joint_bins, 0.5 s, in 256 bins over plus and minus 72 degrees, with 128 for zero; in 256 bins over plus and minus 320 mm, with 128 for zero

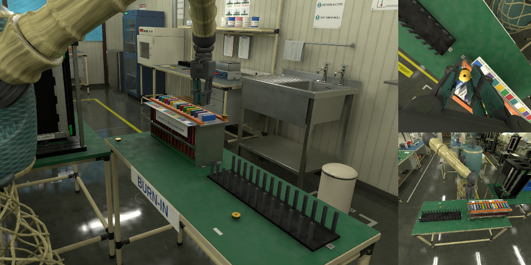R joints 138 38 35 107 -58 -64 -154, 718 -245 283, 0 -1 -100, -31 95 -1, 21. Torso joints 670. Base. Camera -84 -1080 538, 65 69 -32, 73 -68 4

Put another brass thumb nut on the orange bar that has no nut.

125 127 130 127 127 127 125 0 128 128 128 128
